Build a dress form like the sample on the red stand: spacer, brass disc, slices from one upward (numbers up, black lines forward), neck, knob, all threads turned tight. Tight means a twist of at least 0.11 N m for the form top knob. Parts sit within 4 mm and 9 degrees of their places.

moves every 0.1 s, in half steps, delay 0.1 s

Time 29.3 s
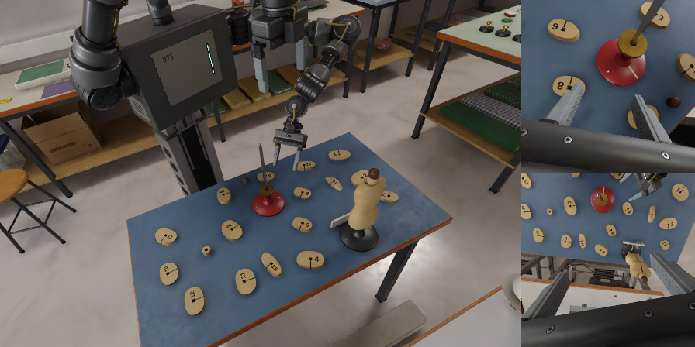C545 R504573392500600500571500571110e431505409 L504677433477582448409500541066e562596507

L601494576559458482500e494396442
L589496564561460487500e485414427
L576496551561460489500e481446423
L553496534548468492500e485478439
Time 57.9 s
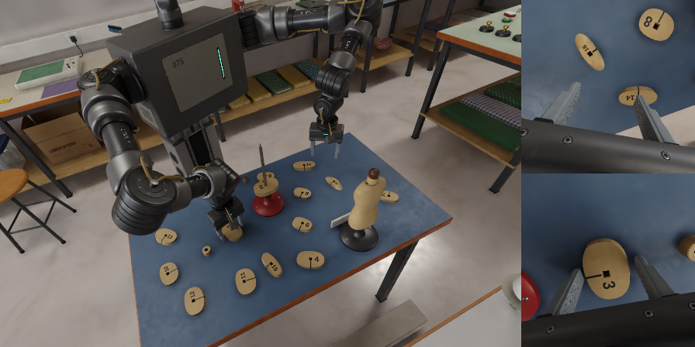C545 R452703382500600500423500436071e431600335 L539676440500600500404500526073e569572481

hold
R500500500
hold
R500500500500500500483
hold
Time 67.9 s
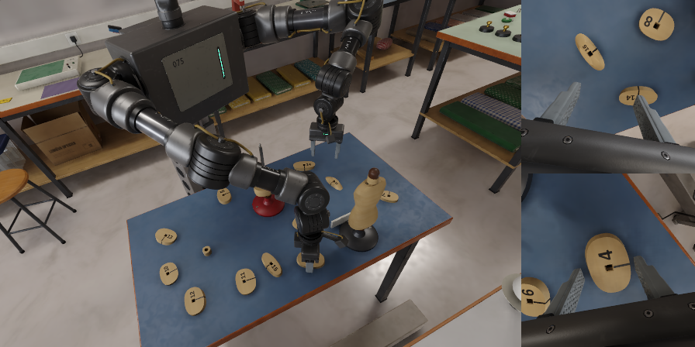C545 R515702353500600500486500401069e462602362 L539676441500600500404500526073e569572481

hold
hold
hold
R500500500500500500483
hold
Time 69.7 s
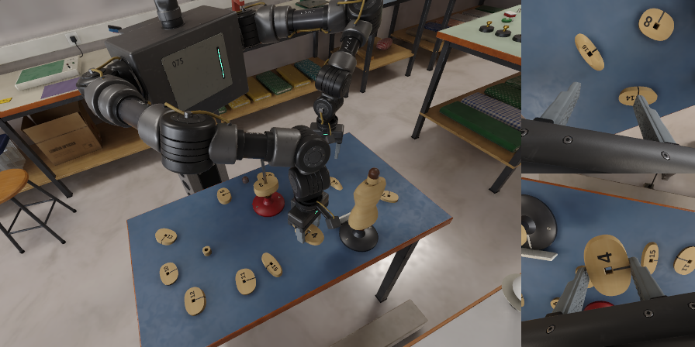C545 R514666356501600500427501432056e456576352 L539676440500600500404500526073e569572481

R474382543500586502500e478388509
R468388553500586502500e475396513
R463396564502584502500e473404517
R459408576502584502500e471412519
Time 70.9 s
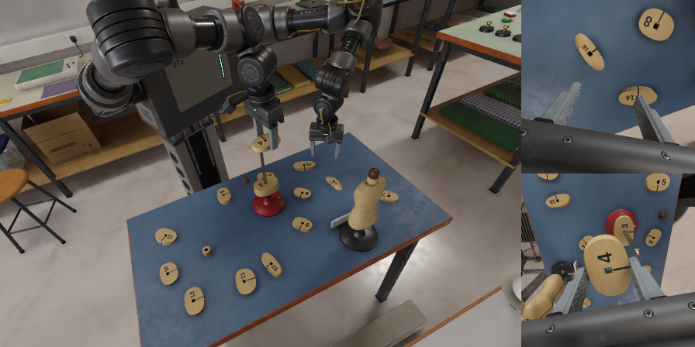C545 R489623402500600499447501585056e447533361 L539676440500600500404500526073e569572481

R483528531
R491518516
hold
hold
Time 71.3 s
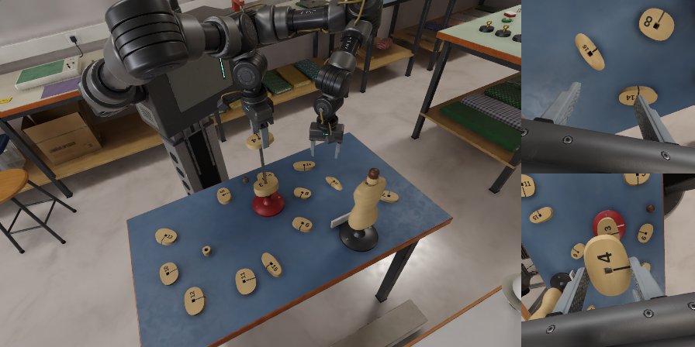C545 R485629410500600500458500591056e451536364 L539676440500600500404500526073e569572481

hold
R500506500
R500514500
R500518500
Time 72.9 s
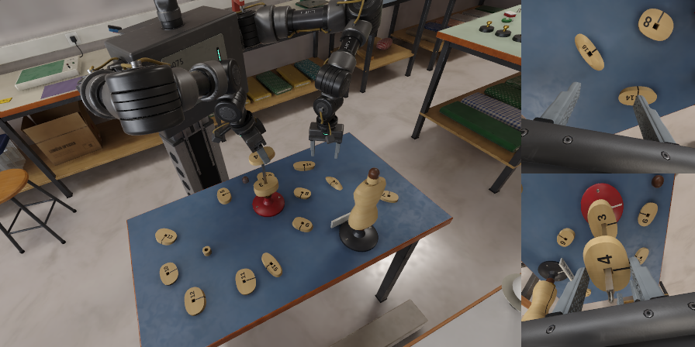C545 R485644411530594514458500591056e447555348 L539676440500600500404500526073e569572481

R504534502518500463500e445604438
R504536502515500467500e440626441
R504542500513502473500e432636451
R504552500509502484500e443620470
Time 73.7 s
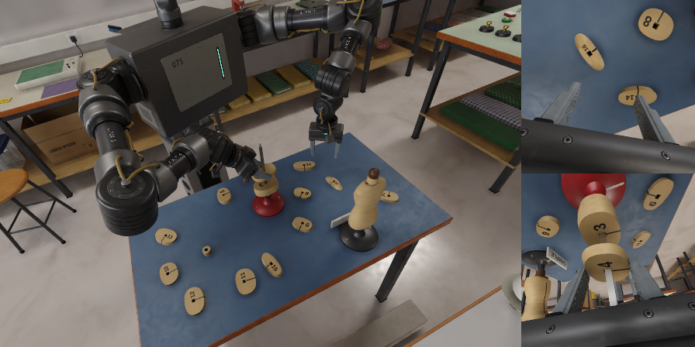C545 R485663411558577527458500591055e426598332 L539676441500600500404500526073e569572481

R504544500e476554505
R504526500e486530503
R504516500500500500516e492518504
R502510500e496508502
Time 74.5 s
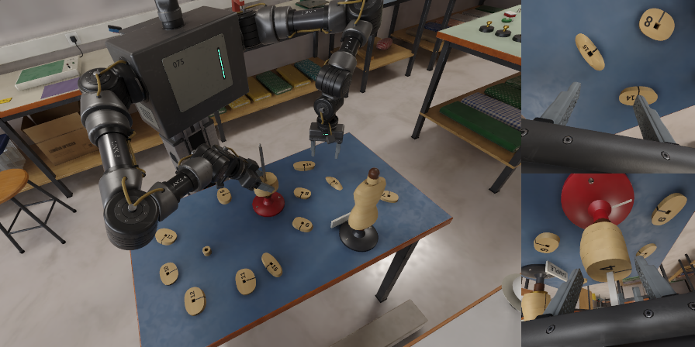C545 R486674411558577527458500591071e421611333 L539676440500600500404500526073e569572481

hold
hold
R500490498
R496476494
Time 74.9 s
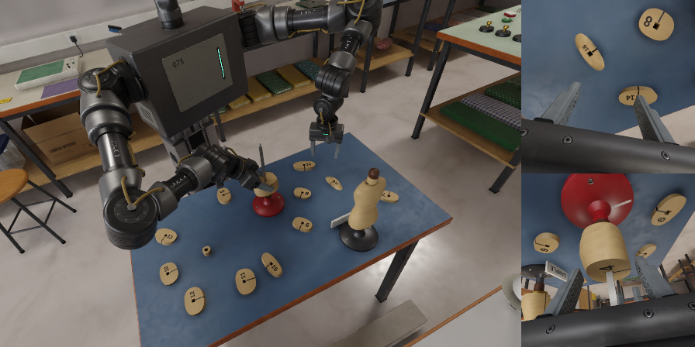C545 R486674411558577527458500591071e421611333 L539676440500600500404500526073e569572481

R489460478
R482452457
R467462429498492504500
R454480406493484512500
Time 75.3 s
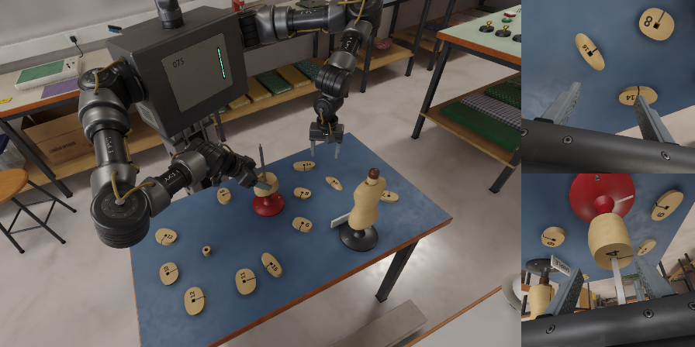C545 R484667406558577527458500591071e418603329 L539676441500600500404500526073e569572481

R442502397487468521500e419434471
R434514401481456529500e447430480
R428524407475448533500e474434489
R424528415471448533500
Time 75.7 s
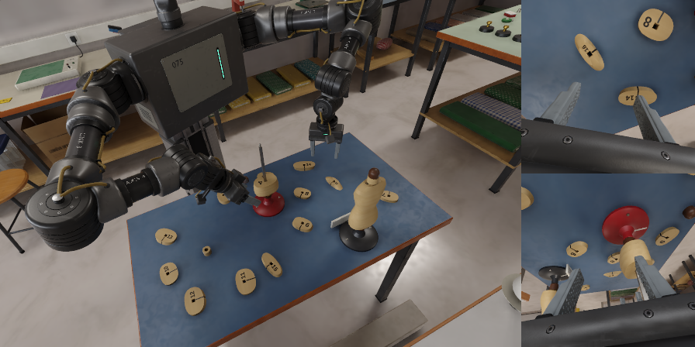C545 R474665389546584530445501583071e402590323 L539676440500600500404500526073e569572481

R417534422467448529500
R413536430465448527500
R422532445461448522500
R436524459461448520500
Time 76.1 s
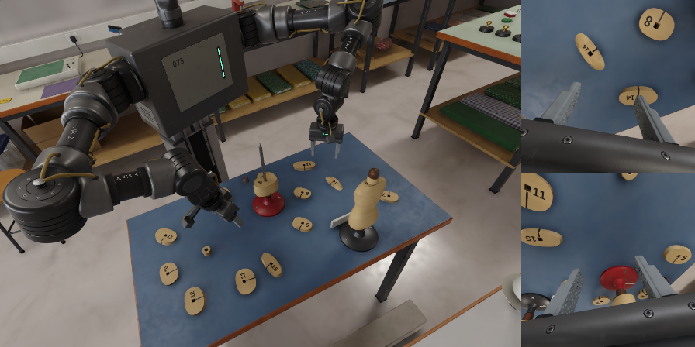C545 R458671373517596523419501558071e401583322 L539676441500600500404500526073e569572481

R457516476469460515500
R474510489480474509500
R486506495490486504500
hold
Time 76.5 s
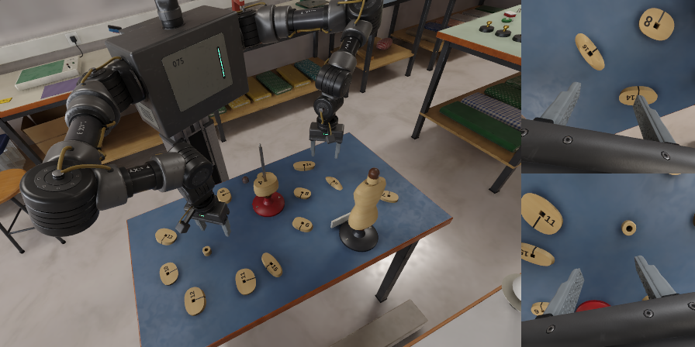C545 R446675365500600502404500529071e408581324 L539676441500600500404500526073e569572481

hold
hold
hold
hold
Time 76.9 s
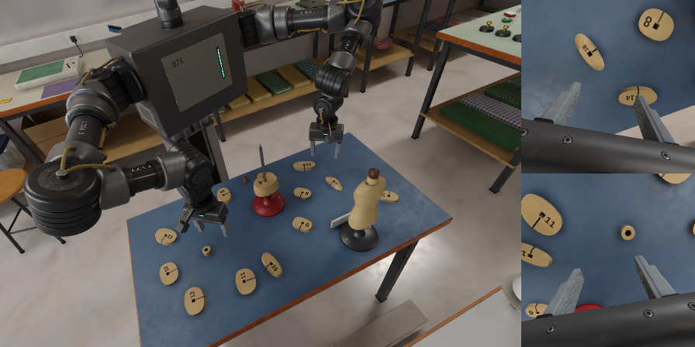C545 R445676365500600501403500526071e409581324 L539676440500600500404500526073e569572481

hold
B491500500
B475500500
B461500500
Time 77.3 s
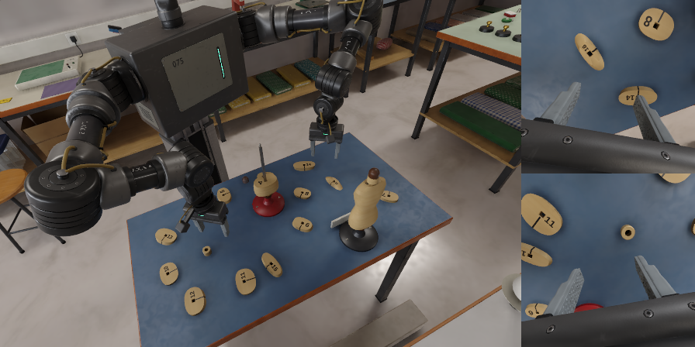C545 R444676366500600501404499526071e408581325 L539676441500600500404500526073e569572482

B456500500
B458500500
B468500500
B485500500
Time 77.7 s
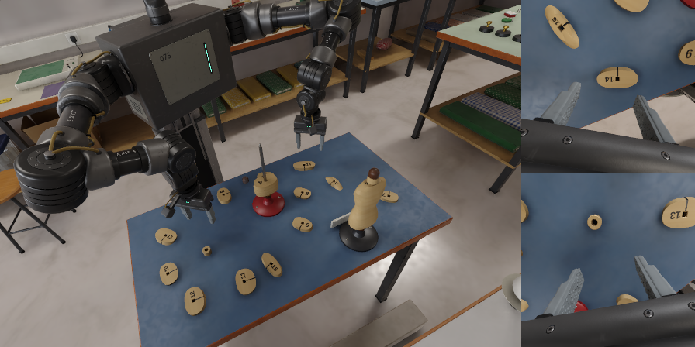C545 R431675379500600500404500526071e396581337 L525675454500600499404500526073e556572494

hold
hold
hold
R496496504
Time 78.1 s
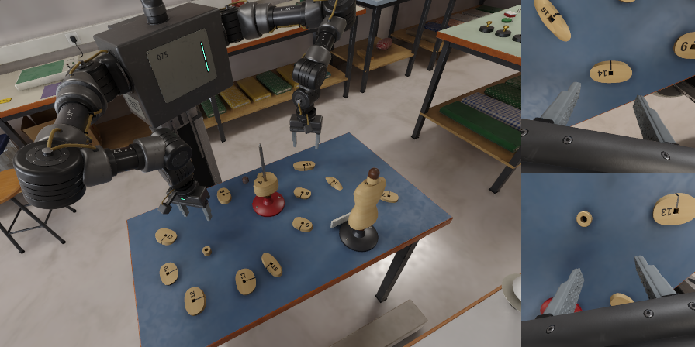C545 R430676380500600501404500526071e393581340 L524676456500600500404500526073e554572497

hold
hold
hold
hold
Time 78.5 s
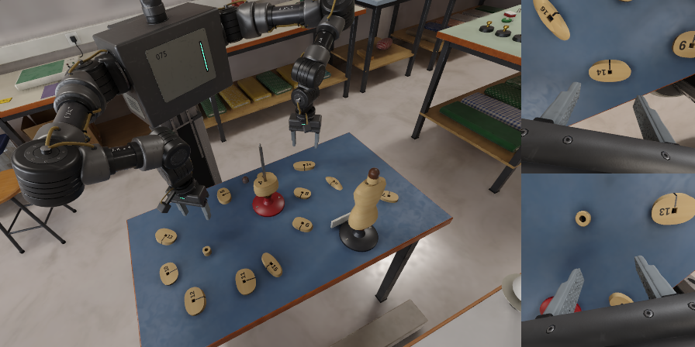C545 R429676381500600500404500526071e393581340 L523676456500600499404500526073e554572497

hold
hold
R501500512500494500494
R507502526500484500500
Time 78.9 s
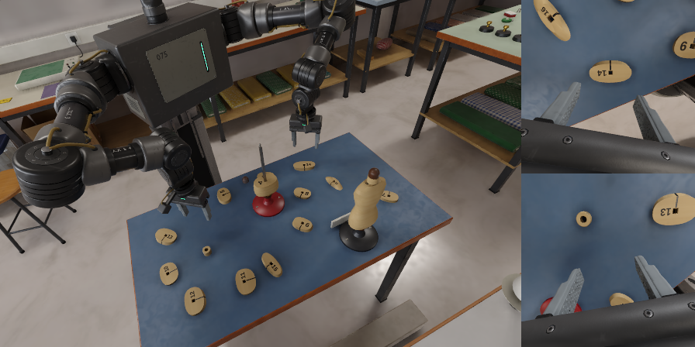C545 R429676381500600500404500526071e393581340 L523676456500600500404500526073e554572497

R516506553500470500500
R521508579500458500500
R528512605500452500500e624510551
R531516619498450500500e651506579
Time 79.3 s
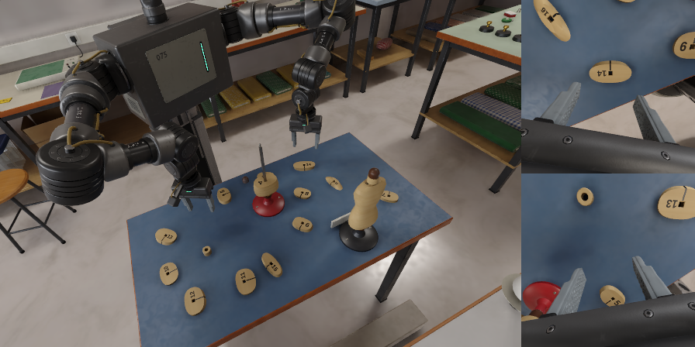C545 R432677391500600501400500508065e404583343 L523676456500600500404500526073e554572497

R531528623498450500500e648522592
R529538617500452500500e624542597
R522548591502464500500e583552578
R515552561502478500500
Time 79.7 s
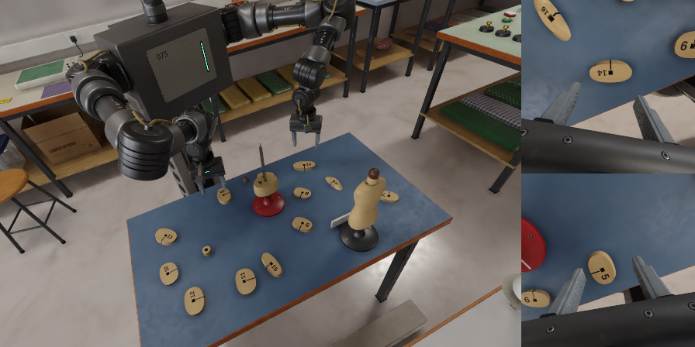C545 R439682415500600499404500473065e433588360 L524676456500600500404500526073e554572497

R507544530500488498500
R501530512
R500516502
hold
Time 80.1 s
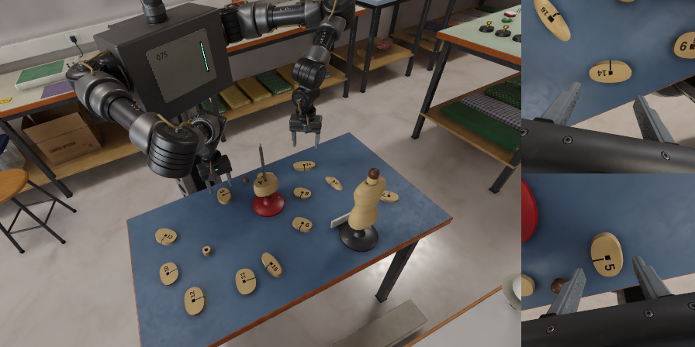C545 R441691423500600500407500462065e439597368 L523676456500600500404500526073e554572497

hold
hold
R502518498
R504536498500502500500
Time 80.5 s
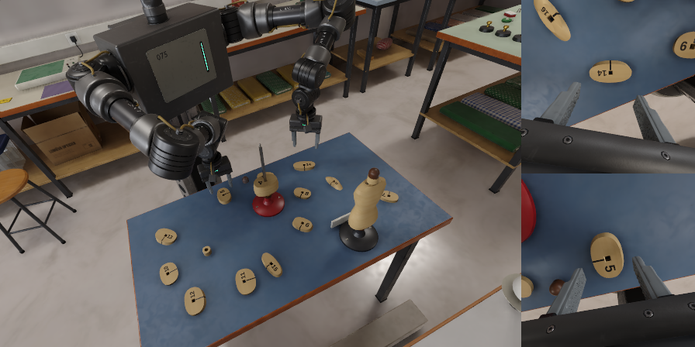C545 R441692423500600500407500462065e439598368 L523676456500600500404500526073e554572497

R502546498
R500542498
R500534498502500500500
R500524498
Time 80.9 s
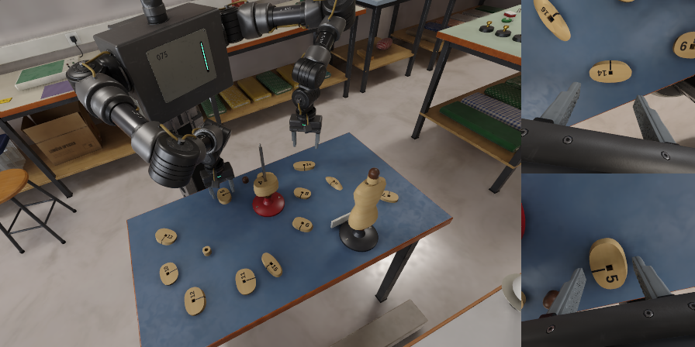C545 R441700423500600500407500463065e437605368 L523676456500600500404500526073e554572497

R500512500
hold
hold
hold
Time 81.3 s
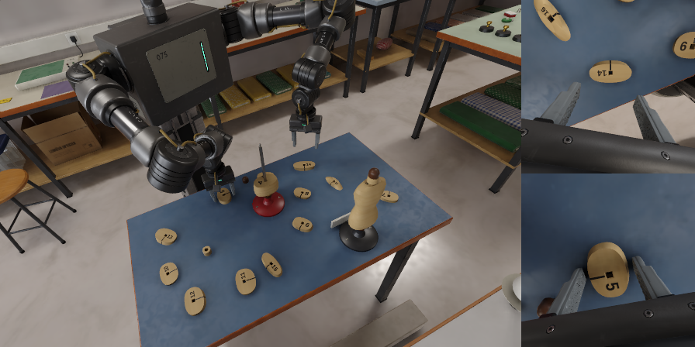C545 R441703423500600500407500463065e435607368 L523676456500600500404500526073e554572497

R500500500500500500483
hold
hold
hold
R500494500
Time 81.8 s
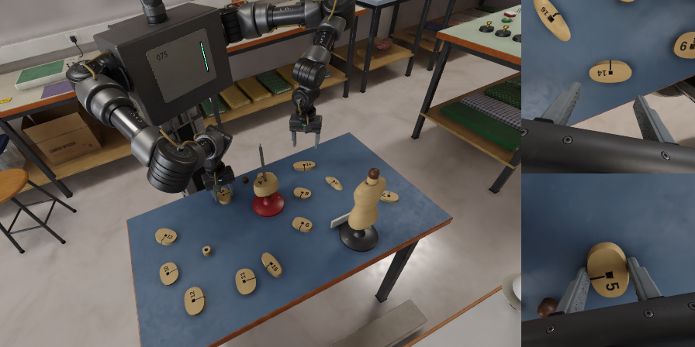C545 R441703423500600500407500463052e435607368 L523676456500600500404500526073e554572497

R500480500500500500496
R504458502500494500500
R508432504500484500500
R516404507500466500500
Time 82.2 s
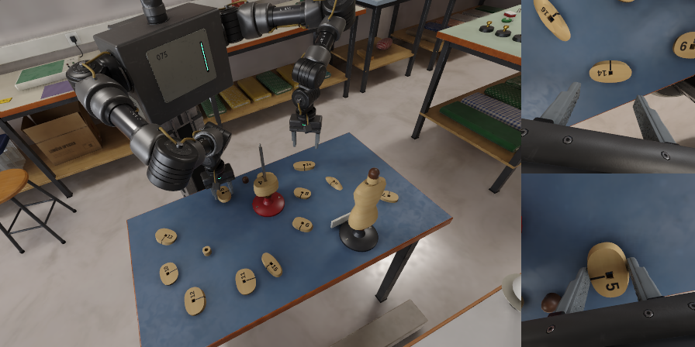C545 R441700423500600501407500463052e437604367 L523676456500600500404500526073e554572497

R526382507500442500500e530380511
R536370506498426502500
R540368504498420502500e513346519
R544370500500420502500e493346514
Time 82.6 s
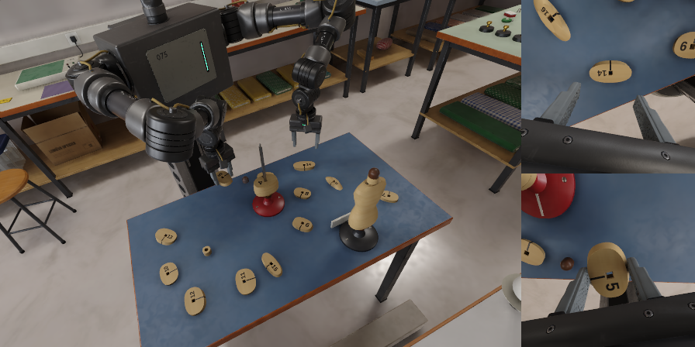C545 R447676424500600500427500431052e442582369 L523676456500600500404500526073e554572497

R548370494502420500500e474360507
R551370484502418500500
R551374474500420500500
R556380460500418500500
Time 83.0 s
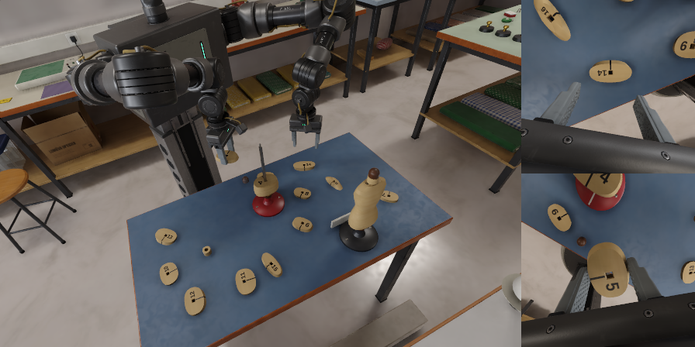C545 R456650422500600500476500403052e438553371 L523676456500600500404500526073e554572497

R560390449500418500500
R561418441500430500500
R557460442500452500500e480472501
R546494454500472500500
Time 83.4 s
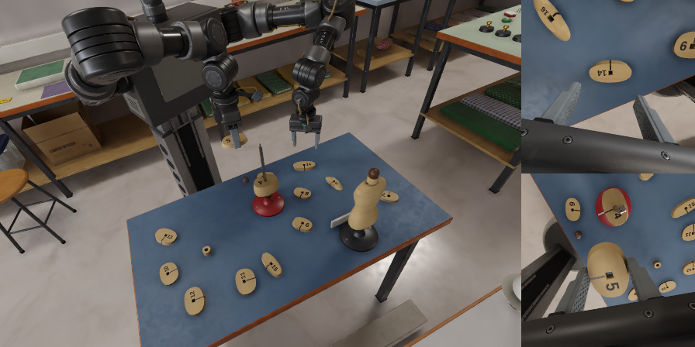C545 R468628413500600500530500405052e428538370 L523676456500600500404500526073e554572497

R533512471
R519514487
R506508496
hold
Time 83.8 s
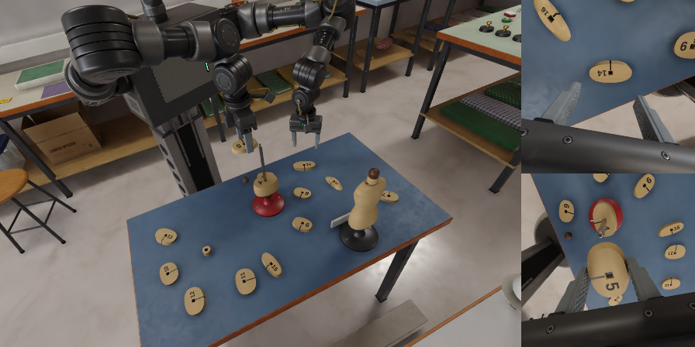C545 R475629406500600500541500409052e429538370 L523676456500600500404500526073e554572497

hold
hold
R512498507
R525494513
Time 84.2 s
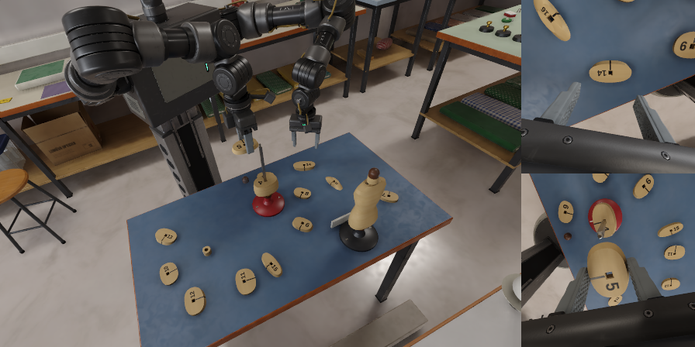C545 R475629406500600500541500409052e429538370 L523676456500600500404500526073e554572497

R539496522
R545498524
R537504520
R525506513
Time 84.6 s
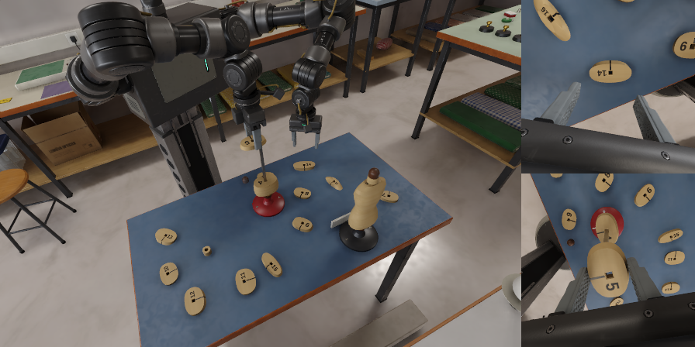C545 R480628409500600500541500409052e434539375 L523676456500600500404500526073e554572497

R512510505
R502514502
R500518500
R500518500
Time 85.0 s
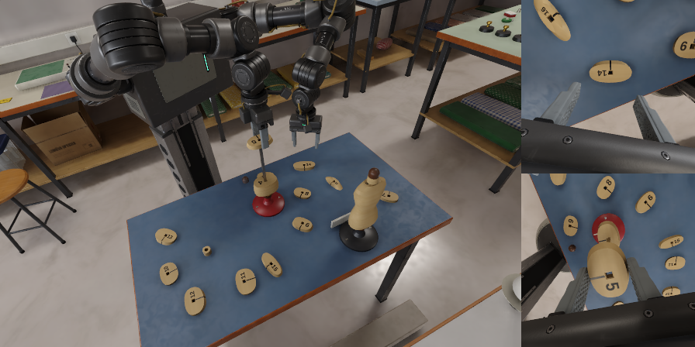C545 R485630411500600500541500409052e437540378 L523676456500600500404500526073e554572497

R500516500
R500518500
R498522500
R498526500500500498500
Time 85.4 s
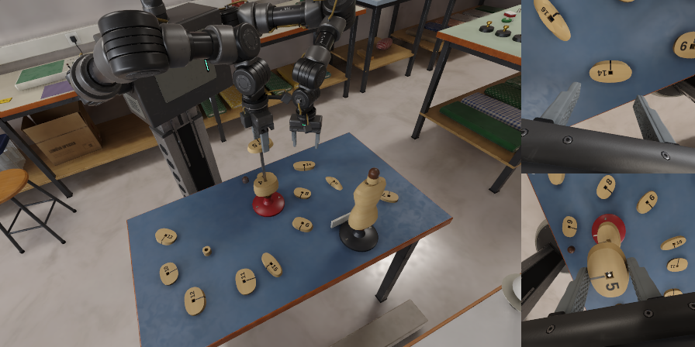C545 R485634411500600500541500409052e438543377 L523676456500600500404500526073e554572497

R500528500507500484500
R502530500513500471500
R502530500520500463500
R502532500520500463500
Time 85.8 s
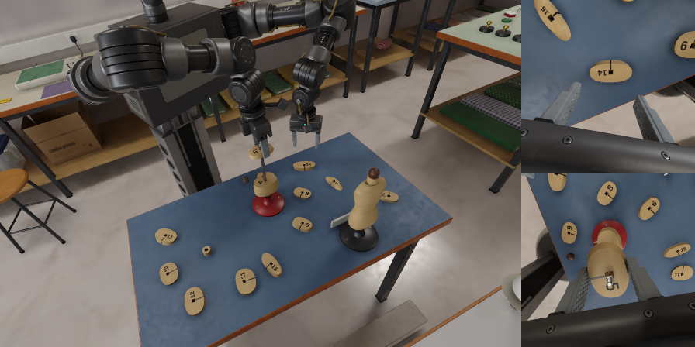C545 R485640411510599504541499409052e435548370 L523676456500600499404500526073e554572497

R502536500518500463500
R502540502518500463500
R502542502518500463500e441580439
R504546502520500463500e436600443
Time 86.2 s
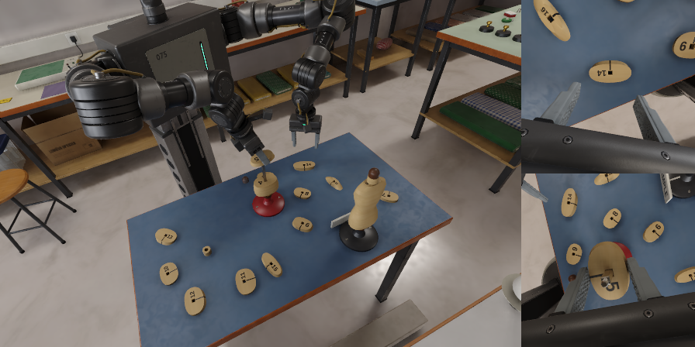C545 R485647411536592516541500409052e424561356 L523676456500600500404500526073e554572497

R504550502520500463500e426618445
R504554500518500465500
R502564500511502476500
R502566500
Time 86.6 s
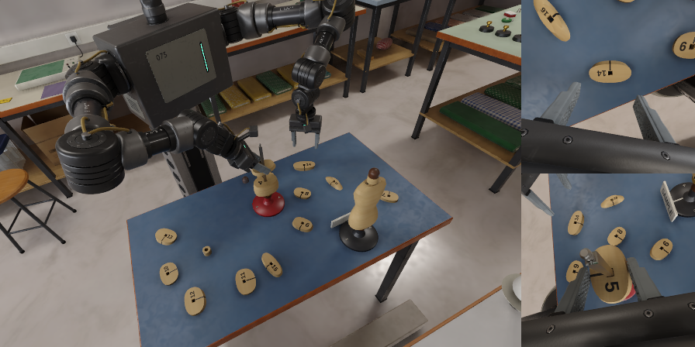C545 R485657411558577527542501409051e409583345 L523676456500600500404500526073e554572497

R502560500500500498500
R502546500
R502530500
R502518500500500500516
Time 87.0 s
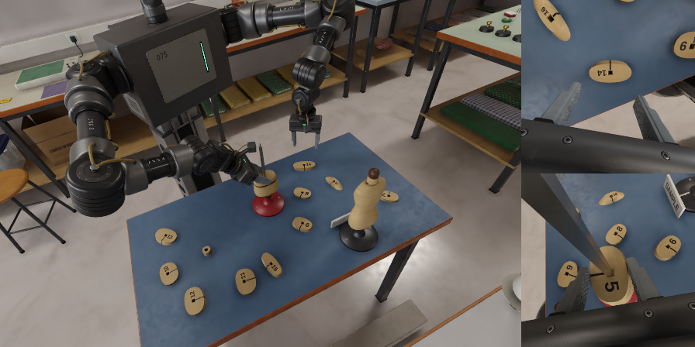C545 R485668411561574528541500409051e405597345 L523676456500600500404500526073e554572497

R502510500
hold
hold
hold
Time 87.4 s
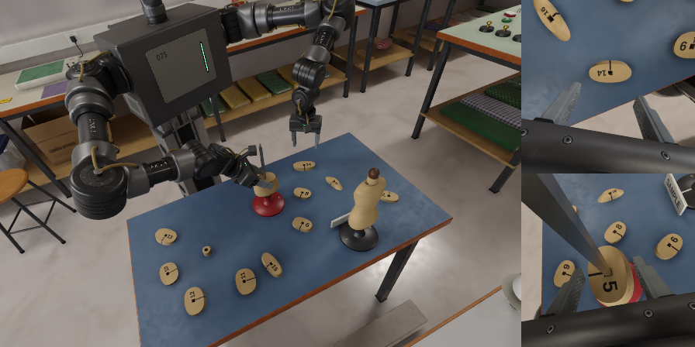C545 R486671411561574528541500409067e404599345 L523676456500600500404500526073e554572497

hold
hold
hold
R492498496
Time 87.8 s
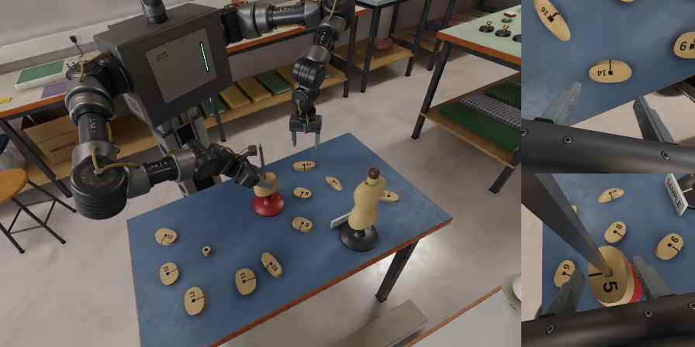C545 R486671411561574528541500409067e405599345 L523676456500600500404500526073e554572497

R480494489
R461490476
R446488464e439480477
R430490445498506506500
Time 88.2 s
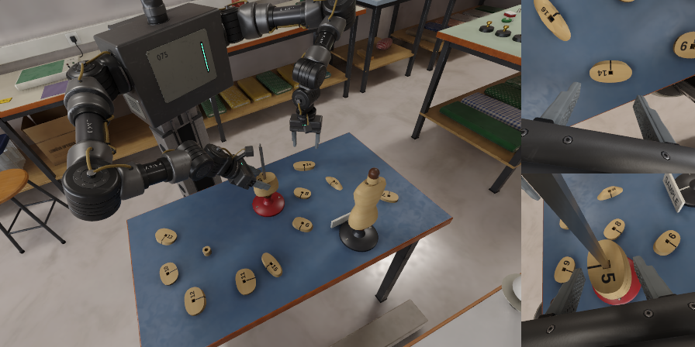C545 R482670409561574528541500409067e400598343 L523676456500600500404500526073e554572497

R427494433495516512500
R427504421491532526500
R432510415488544538500
R440512409490550544500e534420501
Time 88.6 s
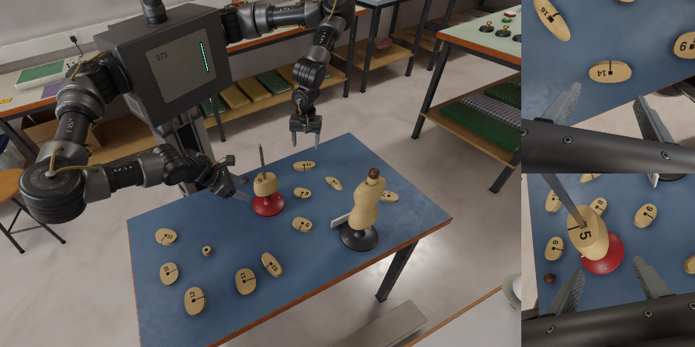C545 R467669396557580519531501405067e387591339 L523676456500600500404500526073e554572497

R444516408494552546500
R446520404498554548500
R450522408500554548500
R457520418504554546500
